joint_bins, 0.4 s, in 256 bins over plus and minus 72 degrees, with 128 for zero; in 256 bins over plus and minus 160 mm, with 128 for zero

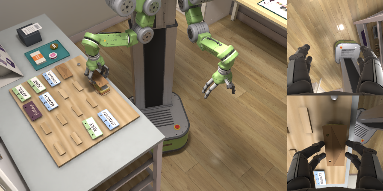R joints 67 -67 69 111 121 146 -62, 151 -365 91, 0 0 -100, -45 90 0, 54, tips 18 -35 147, 18 35 146, -18 35 146, -18 -35 146. L joints 7 -43 82 73 61 -149 144, 394 235 98, 0 0 -100, 0 -100 0, 126, tips 18 74 147, 18 -74 147, -18 -74 147, -18 74 147. Torso joints 708. Base. Camera 1338 -324 1285, -64 11 -76, 20 98 -2

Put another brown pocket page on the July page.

129 130 125 128 130 126 129 78 128 128 128 128 128 128 128 128 128 128 128 128 128 128 128 128 128 128 128 255 128 128 128 128 128 128 128 128 128 128 128 128 128 128 128 128
